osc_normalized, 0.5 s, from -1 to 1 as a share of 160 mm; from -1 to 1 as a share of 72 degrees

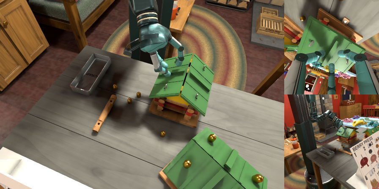R 413 -6 152, 26 49 -83, -88 47 0, 41, tips 0 -29 152, 24 14 152, -25 14 152. Base. Camera 818 -150 590, -56 8 -82, 10 99 2

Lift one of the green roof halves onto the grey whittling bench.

[0.009, 0.014, -0.096, 0.002, -0.006, 0.002, 0.45, 0.000, 0.000, 0.000, 0.000, 0.000, 0.000, 0.000, 0.000, 0.000, 0.000, 0.000, 0.000]
